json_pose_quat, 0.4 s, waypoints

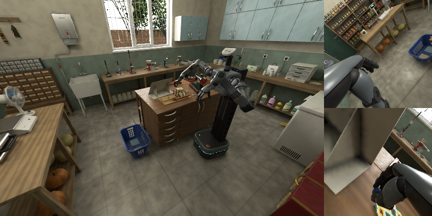R 332 -766 91, 1 0 -100, 48 -88 1, 12, tips 18 33 123, 25 62 125, 6 61 124, -14 43 56. L 519 314 409, 0 0 -100, -100 0 0, 96, tips 17 13 122, 29 -106 123, 6 -107 125, -18 -107 121. Base. Camera 1110 1101 895, -22 -82 -53, -96 28 -2
{"right": {"position": [0.332, -0.766, 0.091], "rotation": [0.003, 0.968, 0.249, 0.003], "gripper": 0.012, "thumb": [0.018, 0.033, 0.123], "index": [0.025, 0.062, 0.125], "middle": [0.006, 0.061, 0.124], "ring": [-0.014, 0.043, 0.056]}, "left": {"position": [0.519, 0.314, 0.409], "rotation": [0.001, 0.707, -0.707, 0.000], "gripper": 0.096, "thumb": [0.017, 0.013, 0.122], "index": [0.029, -0.106, 0.123], "middle": [0.006, -0.107, 0.125], "ring": [-0.018, -0.107, 0.121]}, "base": [0.000, 0.000, 0.000]}

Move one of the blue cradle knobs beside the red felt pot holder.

{"right": {"position": [0.331, -0.767, 0.046], "rotation": [0.006, 0.968, 0.249, 0.004], "gripper": 0.000, "thumb": [0.022, 0.066, 0.108], "index": [0.023, 0.043, 0.117], "middle": [0.006, 0.045, 0.116], "ring": [-0.013, 0.043, 0.056]}}
